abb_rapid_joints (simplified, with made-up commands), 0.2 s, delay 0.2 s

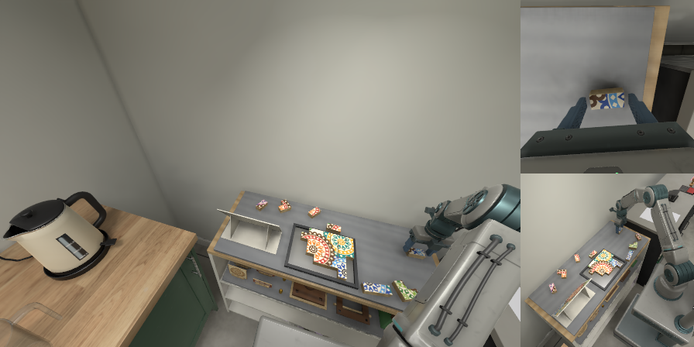R joints 35 51 5 84 -6 45 -31, 562 -315 847, 0 -1 -100, 5 -100 1, 71. Torso joints 531. Base. Camera 6 174 1555, 75 22 -62, 28 -96 0
MoveAbsJ [35.1,50.9,4.8,84.4,-5.6,44.7,-31.0], v10, fine, tool0;
g_MoveTo 71.2;
Set_torso [531.4];
Set_base [0.0,0.0,0.0];

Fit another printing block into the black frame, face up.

MoveAbsJ [35.2,50.8,4.9,84.3,-5.6,44.9,-31.1], v10, fine, tool0;
g_MoveTo 48.3;
Set_base [0.1,0.0,0.0];
